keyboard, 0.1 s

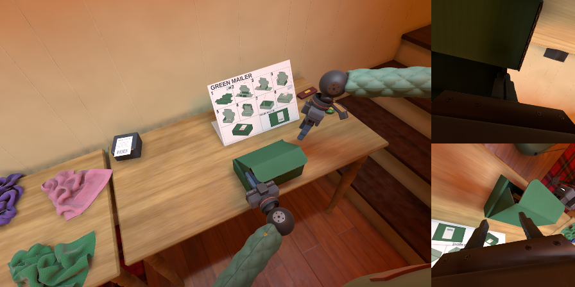R 258 679 632, -35 93 -9, -35 -22 -91, 66. L 46 766 505, -39 5 92, -92 1 -40, 2. Base. Camera 1659, -8 75 66, 99 11 0

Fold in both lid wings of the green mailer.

R> a19 f2 w8 k5 q6 z3 L> x2
